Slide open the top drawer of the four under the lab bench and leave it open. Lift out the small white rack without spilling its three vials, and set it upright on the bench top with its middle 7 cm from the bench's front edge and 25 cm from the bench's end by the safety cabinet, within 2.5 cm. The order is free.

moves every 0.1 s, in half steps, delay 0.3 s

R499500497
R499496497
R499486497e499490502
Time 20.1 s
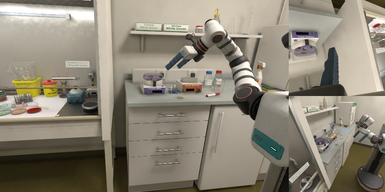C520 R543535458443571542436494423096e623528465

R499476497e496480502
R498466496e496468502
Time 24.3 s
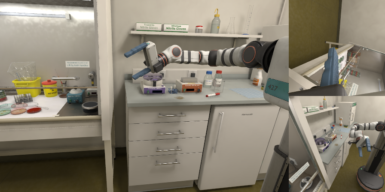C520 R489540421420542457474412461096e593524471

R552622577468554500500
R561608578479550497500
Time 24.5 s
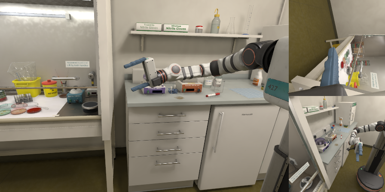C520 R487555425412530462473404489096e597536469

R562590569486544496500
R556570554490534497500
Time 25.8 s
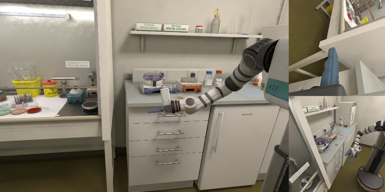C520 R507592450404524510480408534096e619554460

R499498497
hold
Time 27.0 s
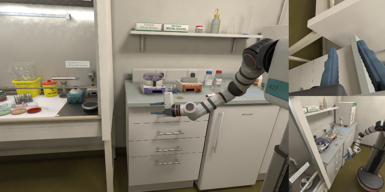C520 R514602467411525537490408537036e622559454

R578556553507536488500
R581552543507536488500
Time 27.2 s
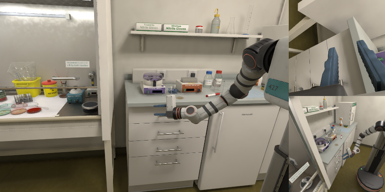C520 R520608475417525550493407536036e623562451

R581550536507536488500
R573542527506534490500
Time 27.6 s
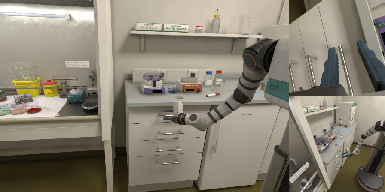C520 R537620487436529571495406534036e626565445

R512508503
hold
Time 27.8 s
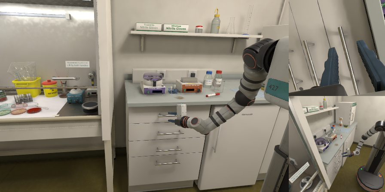C520 R544624490444529577496406533036e626568442

hold
R487500518503500499496
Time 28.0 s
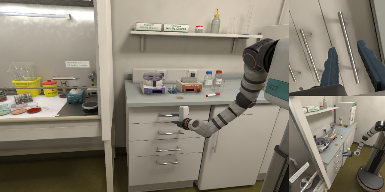C520 R550628491453529583496405531036e626569439

R477504540
R470506554
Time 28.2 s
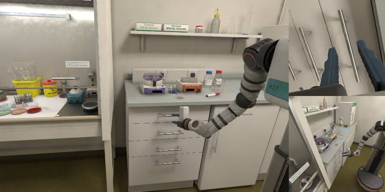C520 R551628492453529583496405531036e626569439

R467506560500502500492
R471506553
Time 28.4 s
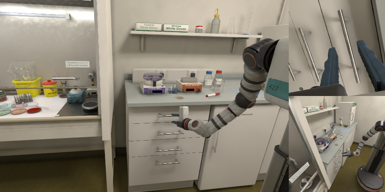C520 R550628493454529584496405530036e625569440

R477504540
R482502531
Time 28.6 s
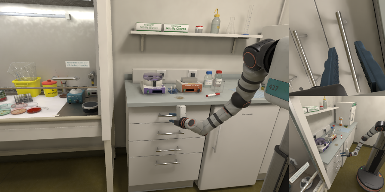C520 R546629500453529584495405530032e620569442

R485500526
R492500514
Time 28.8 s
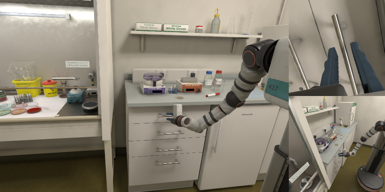C520 R544629505454528584496405530026e614569443

hold
hold
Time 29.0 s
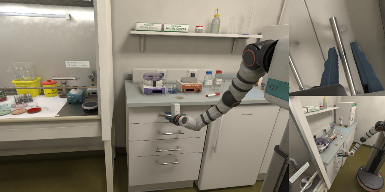C520 R541630510454528584496405530026e610569443

R501498498500500500474
hold
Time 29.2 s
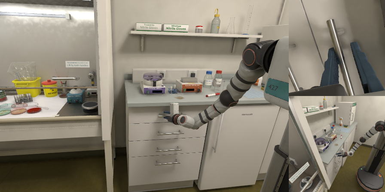C520 R540630512454528584496405530026e607569444

hold
hold
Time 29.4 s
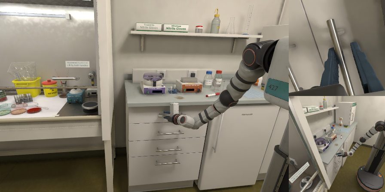C520 R540630512454529584496405530026e608569444

hold
hold
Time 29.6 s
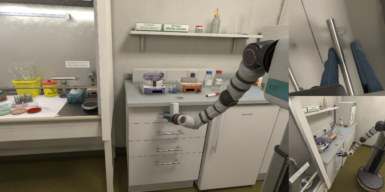C520 R540630512454529584496405530019e607569444

R500500496
R502500485
R503500472
R506500450
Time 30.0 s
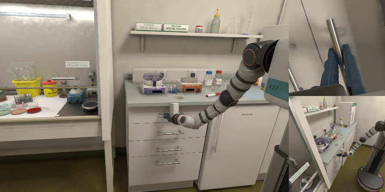C520 R540630512454528584496405530012e607569444

R510500424
R515500400
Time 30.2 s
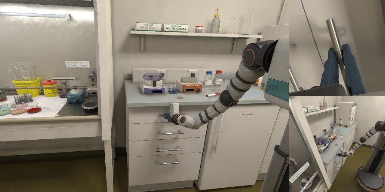C520 R540630512454528584496405530012e608569444

R515500393
R513502399
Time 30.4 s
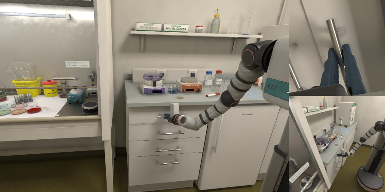C520 R540630510455528585496405530012e610569443

R511502402
R512502400
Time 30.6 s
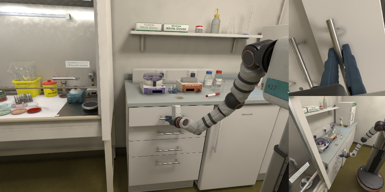C520 R542630499455529585496405530012e615571439

R512502398
R513502396
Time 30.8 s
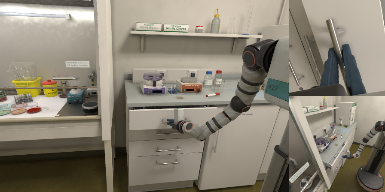C520 R543630490455529585496405530012e619573434

R513502396
R512502400
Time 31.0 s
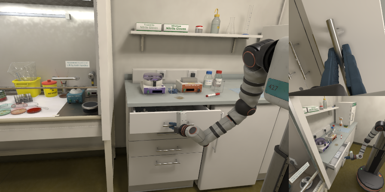C520 R545630477455528585496405530012e622575428

R512502405
R510502416
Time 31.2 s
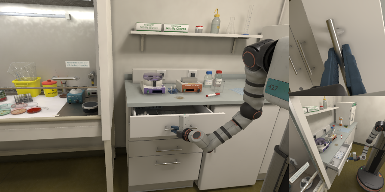C520 R546630469455528585496405530012e625576421

R507502430
R504502449
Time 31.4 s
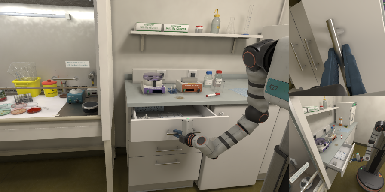C520 R548630457455528585496405529012e626577414

R501504466498498499522
R500506481
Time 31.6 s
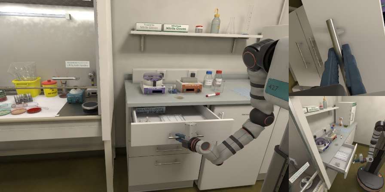C520 R549630445455528585496405529012e627577408

R498508492
hold
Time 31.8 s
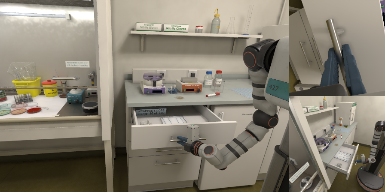C520 R550630441455528585496405529012e627577404

hold
R501500498
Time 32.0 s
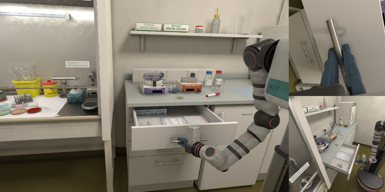C520 R550630438454528584496405530013e627576403

hold
hold
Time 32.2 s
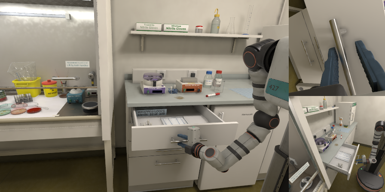C520 R550631438454529584495405530034e627577403

hold
R478502487496498500500
